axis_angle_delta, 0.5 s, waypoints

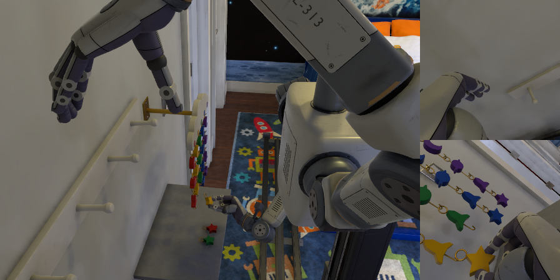R 308 -330 148, 99 -12 4, -12 -99 0, 12, tips 15 26 125, 16 61 125, 7 45 63, -10 43 56, -22 42 51. L 413 369 921, 0 0 -100, -100 0 0, 96, tips 15 12 123, 21 -106 124, 4 -106 125, -13 -107 122, -28 -104 102. Base. Camera 310 763 1120, 1 -85 -53, -100 -1 0

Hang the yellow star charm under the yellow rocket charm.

right position: 3.0 -0.7 -0.2; rotation: -0.01 -0.91 0.41 1.8; gripper: 0.0; thumb: 0.1 1.2 -0.3; index: 0.2 -1.1 -0.3; middle: 0.0 -0.1 0.1; ring: 0.0 -0.1 0.0; little: 0.1 -0.1 0.1
left position: 0.0 0.0 0.0
base: 0.0 -0.1 0.0
